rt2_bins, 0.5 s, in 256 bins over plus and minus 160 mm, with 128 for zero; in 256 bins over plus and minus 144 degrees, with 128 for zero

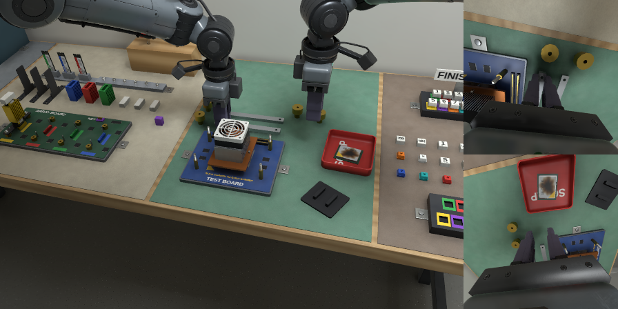R 378 -148 87, 0 0 -100, -100 0 0, 28. L 387 58 18, 0 0 -100, 100 0 0, 13. Base. Camera -335 -205 608, 70 24 -67, 28 -96 -6

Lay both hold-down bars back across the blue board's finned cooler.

0 130 132 126 128 128 128 179 105 161 166 128 128 128 255 128 128 128
